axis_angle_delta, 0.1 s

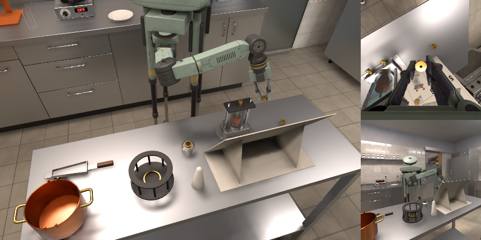R 456 517 152, 9 36 -93, -5 93 35, 24. Base. Camera 1381 363 886, -68 -17 -72, -24 97 0

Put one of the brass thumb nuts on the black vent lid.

position: 1.8 -1.6 4.9; rotation: 0.27 -0.55 0.79 15.1; gripper: 1.4
base: 0.0 0.0 0.0
